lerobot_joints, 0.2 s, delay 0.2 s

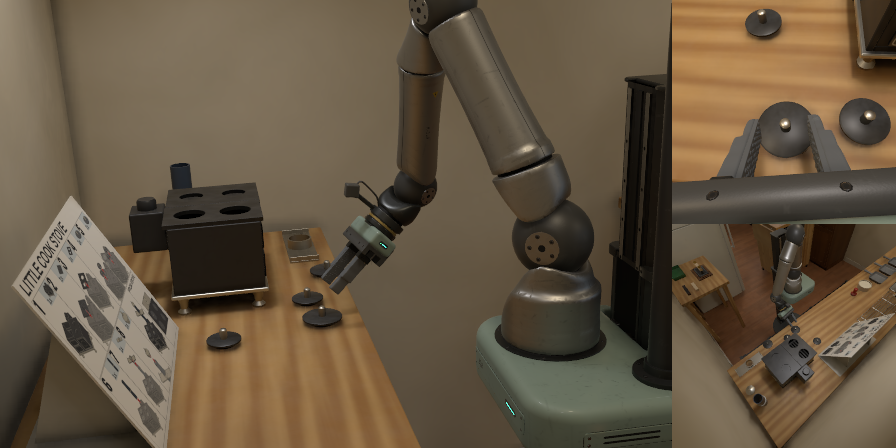R joints 37 23 -29 141 91 54 27, 339 -261 73, 71 12 -69, 16 -99 0, 42. Torso joints 462. Base. Camera 484 1094 606, -11 -95 -30, -99 13 -5
{"j1.pos": 37.5, "j2.pos": 22.6, "j3.pos": -28.9, "j4.pos": 140.7, "j5.pos": 90.5, "j6.pos": 54.0, "j7.pos": 26.8, "grip.pos": 38, "t1.pos": 461.8, "forward.pos": 0.0, "left.pos": 0.0, "turn_left.pos": 0.0}

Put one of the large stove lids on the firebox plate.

{"j1.pos": 36.7, "j2.pos": 25.5, "j3.pos": -27.2, "j4.pos": 140.0, "j5.pos": 94.7, "j6.pos": 53.8, "j7.pos": 24.7, "grip.pos": 38, "t1.pos": 461.8, "forward.pos": 0.0, "left.pos": 0.0, "turn_left.pos": 0.0}
